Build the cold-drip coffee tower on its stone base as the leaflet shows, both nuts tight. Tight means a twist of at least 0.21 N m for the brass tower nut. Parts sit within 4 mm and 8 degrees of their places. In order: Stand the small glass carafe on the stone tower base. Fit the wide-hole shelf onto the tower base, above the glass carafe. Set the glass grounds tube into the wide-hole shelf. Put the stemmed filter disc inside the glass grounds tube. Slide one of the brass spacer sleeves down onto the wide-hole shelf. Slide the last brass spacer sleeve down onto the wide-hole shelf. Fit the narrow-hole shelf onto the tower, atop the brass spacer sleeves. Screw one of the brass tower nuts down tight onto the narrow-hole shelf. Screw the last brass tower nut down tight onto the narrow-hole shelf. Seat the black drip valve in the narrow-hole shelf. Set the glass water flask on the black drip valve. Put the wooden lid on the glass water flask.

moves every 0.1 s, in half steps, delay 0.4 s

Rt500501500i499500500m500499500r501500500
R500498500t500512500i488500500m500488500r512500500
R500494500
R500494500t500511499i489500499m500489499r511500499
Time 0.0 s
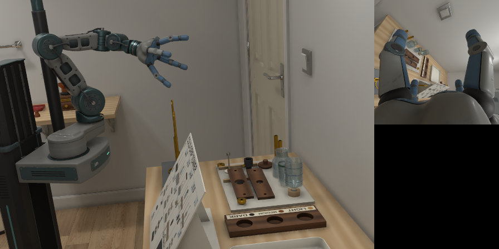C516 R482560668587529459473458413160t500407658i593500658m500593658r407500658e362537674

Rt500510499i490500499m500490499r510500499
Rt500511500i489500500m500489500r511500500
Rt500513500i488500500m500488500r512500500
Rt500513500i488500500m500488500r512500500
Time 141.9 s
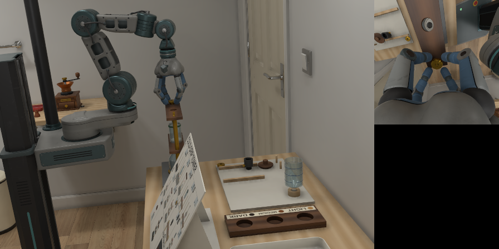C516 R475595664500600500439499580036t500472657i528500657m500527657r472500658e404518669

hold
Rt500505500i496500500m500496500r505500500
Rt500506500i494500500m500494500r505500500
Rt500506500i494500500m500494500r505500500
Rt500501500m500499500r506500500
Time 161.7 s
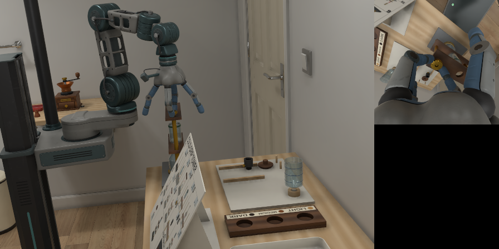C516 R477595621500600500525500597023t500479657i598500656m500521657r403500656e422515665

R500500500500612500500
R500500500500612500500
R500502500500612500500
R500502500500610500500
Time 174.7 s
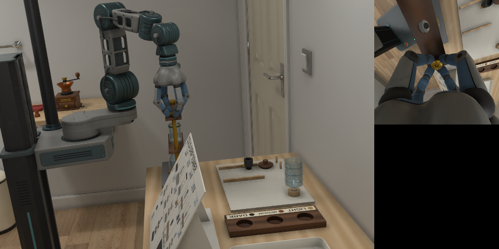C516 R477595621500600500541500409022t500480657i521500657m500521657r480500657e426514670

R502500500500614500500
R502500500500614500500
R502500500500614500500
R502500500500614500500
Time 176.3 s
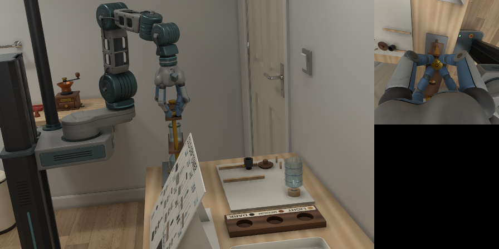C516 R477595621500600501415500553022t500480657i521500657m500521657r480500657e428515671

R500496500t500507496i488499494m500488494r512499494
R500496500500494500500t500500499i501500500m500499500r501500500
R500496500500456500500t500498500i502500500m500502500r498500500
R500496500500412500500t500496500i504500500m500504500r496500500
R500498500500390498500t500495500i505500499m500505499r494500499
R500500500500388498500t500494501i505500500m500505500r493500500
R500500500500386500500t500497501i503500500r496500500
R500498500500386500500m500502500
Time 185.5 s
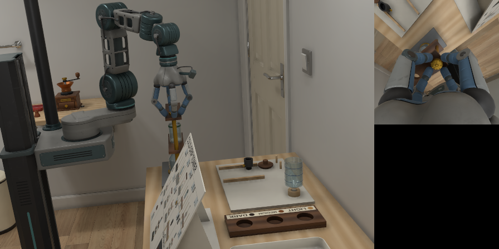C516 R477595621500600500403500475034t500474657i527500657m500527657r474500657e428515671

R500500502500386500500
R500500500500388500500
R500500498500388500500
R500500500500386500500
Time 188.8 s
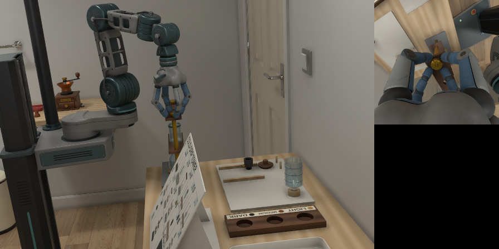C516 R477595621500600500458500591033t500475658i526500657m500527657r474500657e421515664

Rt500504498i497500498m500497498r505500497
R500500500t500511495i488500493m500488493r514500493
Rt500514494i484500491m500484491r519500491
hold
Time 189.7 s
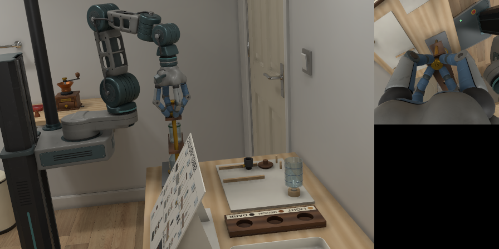C516 R477595621500600500458500591023t500479657i522500657m500522657r479500657e421515664

R500498502500610500500t500515493i479500489m500479489r522500489
R500498502500610500500t500516492i478500488m500478488r523500487
R500498502500610500500
R500498502500610502500
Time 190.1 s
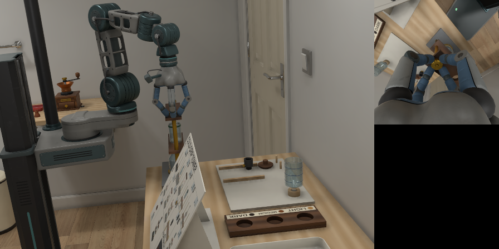C516 R477595621500600500506500600023t500479657i522500657m500522657r479500657e422515665

R500498502500610502500
R500498502500610500500
R500498502500610500500
R502498500500610500500
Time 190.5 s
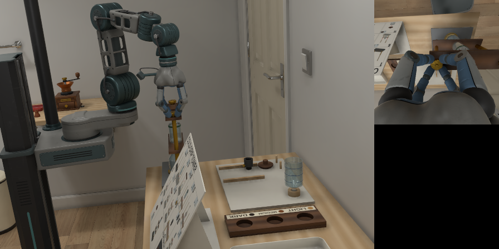C516 R477595621501600500576500565023t500480657i521500656m500521656r480500657e424515667

R502498500500612500500
R502498500500612500500
R502498500500610500500
R502498500500610500500
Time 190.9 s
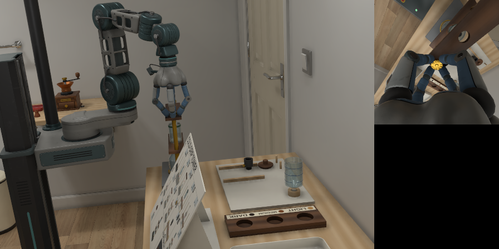C516 R477595621500600500600500492023t500480657i521500656m500521656r480500657e425514669

R502498500500610500500
R502498500500612500500
R502496500500612500500
R502498500498612500500
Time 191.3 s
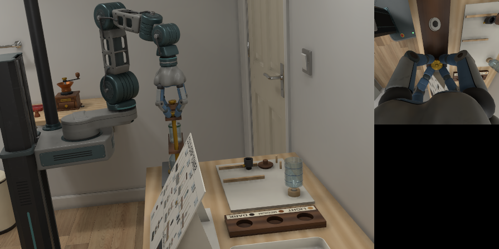C516 R477595621499600500564500423023t500480657i521500656m500521656r480500657e426514670

R500498500498612500500
R500498500498612500500
R500498498500612500500
R498500498500614500500t500510496i482499491m500478489r520499490
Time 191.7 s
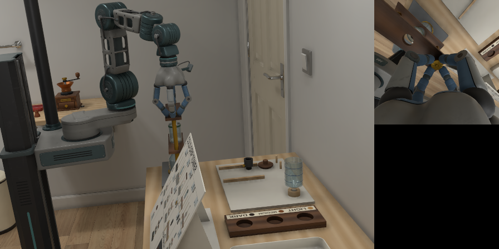C516 R477595621499600501490501401022t500480657i521500656m500521657r480500657e427514670

R500500498500614500500t500512494i479500489m500477487r522500488
R498500498500606500500t500513494i478500488m500475487r522500488
R498500498500568500500t500511495i481500490m500479489r519500490
Rt500513494i479500489m500478488r521500489
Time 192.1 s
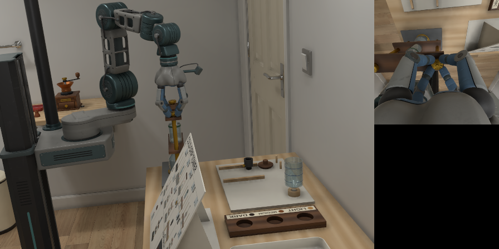C516 R477595621500600500423500437022t500481656i521500656m500522657r480500657e428515671

R498500498500508500500t500514493i478500488m500476487r522500488
Ri477500487
hold
hold
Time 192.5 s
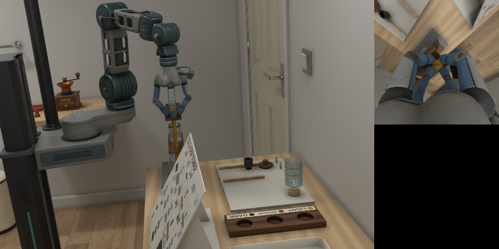C516 R477595621500600501400500499023t500481657i522500657m500523657r480500657e428515671

R496500500500524500500
R496500500500544500500
R496500500500536500500
hold
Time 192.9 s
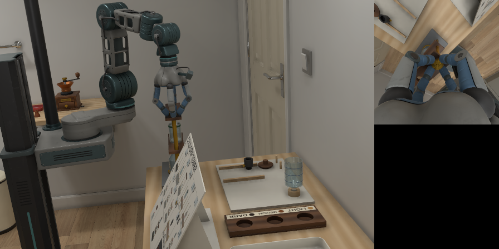C516 R478595621500600501400500502023t500481657i522500656m500523657r480500657e428515671

hold
hold
R498500500500524502500
R498500500500544502500
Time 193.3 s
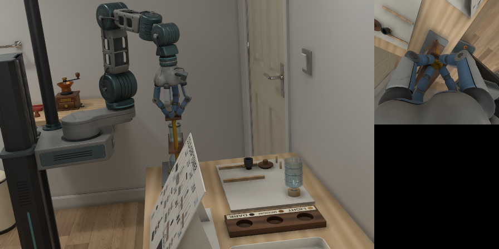C516 R477595621501600500403501523022t500481657i521500656m500522657r480500657e428515671

R498500500500534500500
R498500500500514500500
hold
hold
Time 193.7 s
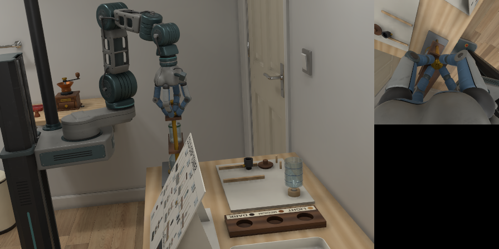C516 R477595621500600500405500533022t500481657i521500656m500522657r480500657e428515671

R500498500500504500500t500511496i483501492m500482491r517501492
Rt500504498i494500497m500494497r506500497
R500496500t500499500i501500500m500501500r499500500
R500494500t500497500i503500500m500503500r497500500
R498484500t500495500i504500500m500504500r495500500
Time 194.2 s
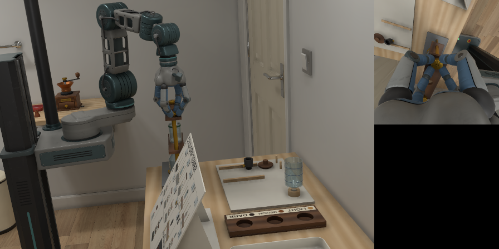C516 R477595621500600500409500541023t500480657i521500656m500522657r480500657e428515671

R498474500
R500466500t500497500i501500500m500502500r496500500
R502464500t500498500i501500500m500501500
R502474500t500498500m500501500r498500500
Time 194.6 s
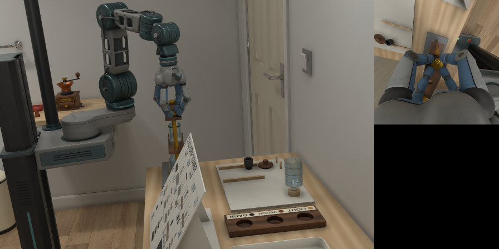C516 R477595621500600500409500542027t500478657i524500657m500524657r478500657e428515671

R500490500i501500500
Ri501500501
hold
hold
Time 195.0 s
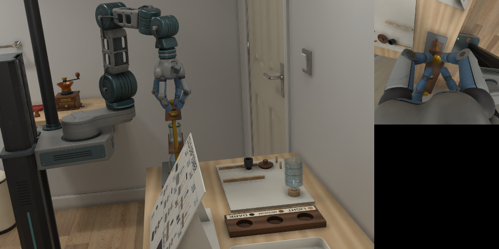C516 R477588621500600500410500543034t500474657i526500657m500527657r473500657e427515672

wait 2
R516498506500496500500t500495500i505500500m500505501r495500500
R534496513500488498500
R553502524498476492500
R569510528494464486500
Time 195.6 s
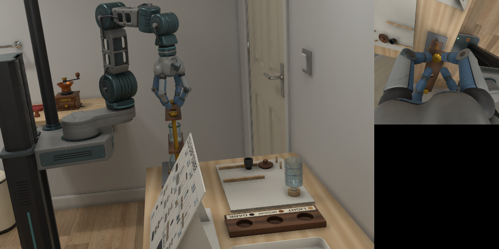C516 R477587621500600500410500543036t500472657i528500658m500527657r472500657e427515672

R577518534491454476500m500501500
R581526534487450468500
R579534534485448462500
R577544532483448462500
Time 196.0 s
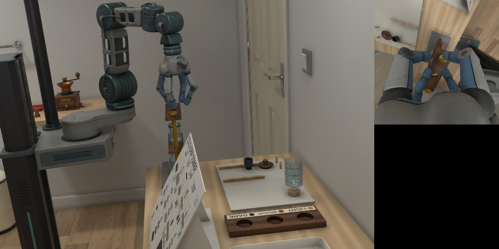C516 R484587624502600500406502535045t500468657i532500658m500531658r468500657e428515671

R573556530481446465500
R571568530479444473500
R569578528480444485500
R565586524480444497500e567522472
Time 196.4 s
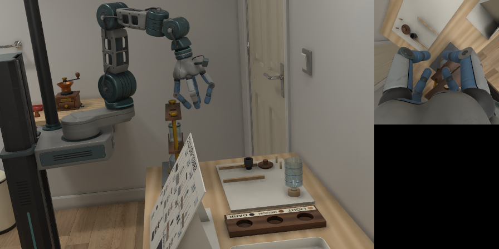C516 R500592631523597496403523500046t500467657i532500658m500532658r468500657e428515674

R561588520482442509500e583532468
R559590522483442520500
R559588520487442526500
R558588518489442526500
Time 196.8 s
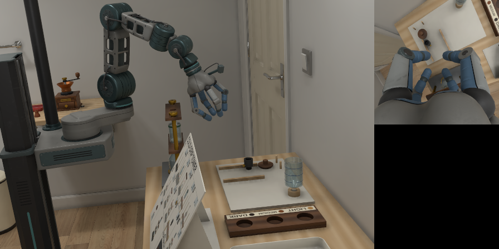C516 R516605637541591496416536459046t500467657i532500658m500532658r467500657e433516672

R555584520491442522500
R553578520492444516500
R546568517494454508500
R536558513496468500500
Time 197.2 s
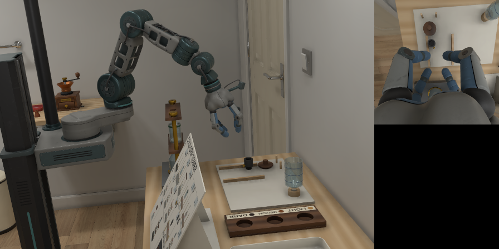C516 R529624642530595501437520425046t500467657i532500658m500532658r467500657e453524665

R522544509498482498500
R510532504
R502516500
hold
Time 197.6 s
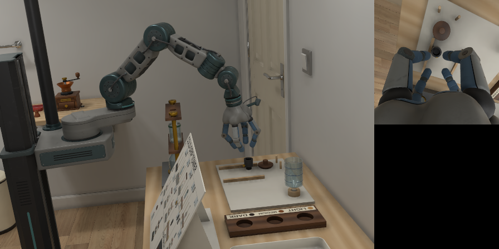C516 R539640646516599504469509405046t500467657i532500658m500532658r467500657e471537660

hold
R500500500
hold
hold
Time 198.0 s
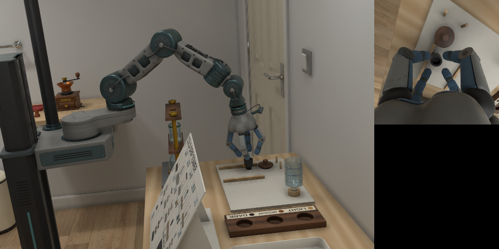C516 R542647647516599505477508403046t500467657i532500658m500532658r467500657e475542659

hold
R500508500500500498500
R500518500
R500528500
R500530500
R500528500
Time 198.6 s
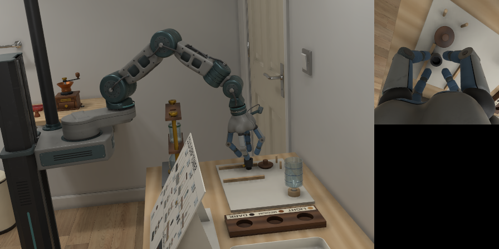C516 R542648647517599505476509403046t500467657i532500658m500532658r467500657e475541659

R500520500
R500512500
hold
hold
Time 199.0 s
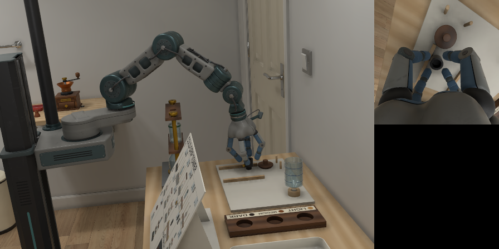C516 R542653647517598505477509403046t500467657i532500658m500532658r467500657e476544658

hold
hold
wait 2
Rt500505500i494500500m500494500r505500500
hold
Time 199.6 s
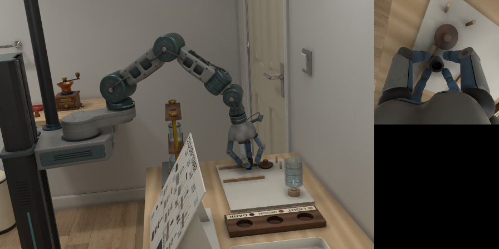C516 R542655647517598505477509403046t500467657i532500658m500532658r467500657e477545658

Rt500505500m500494500r505500500
Rt500505500i494500500m500494500r505500500
Rt500505500i494500500m500494500r505500500
Rt500505500i494500500m500494500r505500500
Rt500502499i497500498m500496498r502500499
Rt500505497i491500495m500491495r508500496
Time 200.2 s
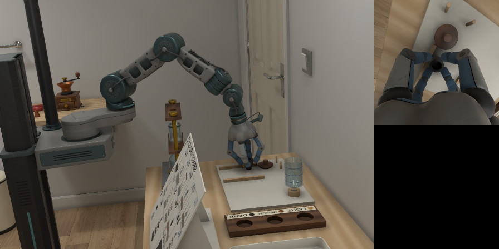C516 R542655647517598505477509403035t500473657i527500658m500527658r472500657e477545658

Rt500509495i485500492m500485492r514500493
Rt500510496i484500493m500483492r516500493
R500492500m500484493r515500493
R500480500t500509496
